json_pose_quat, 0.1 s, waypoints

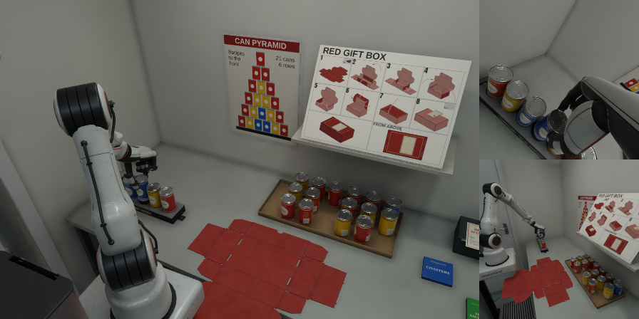R 503 352 136, -1 0 -100, 99 12 -1, 28, tips 21 33 176, 22 101 178, 9 64 89, -15 61 79, -31 59 72. Base. Camera -332 -517 1011, 72 38 -58, 42 -90 -6
{"arm": {"position": [0.503, 0.352, 0.136], "rotation": [0.001, -0.663, -0.749, 0.004], "gripper": 0.028, "thumb": [0.021, 0.033, 0.176], "index": [0.022, 0.101, 0.178], "middle": [0.009, 0.064, 0.089], "ring": [-0.015, 0.061, 0.079], "little": [-0.031, 0.059, 0.072]}, "base": [0.000, 0.000, 0.000]}

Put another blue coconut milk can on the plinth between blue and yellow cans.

{"arm": {"position": [0.504, 0.353, 0.122], "gripper": 0.011, "thumb": [0.024, 0.063, 0.168], "index": [0.026, 0.070, 0.169], "ring": [-0.015, 0.062, 0.079], "little": [-0.030, 0.059, 0.073]}}
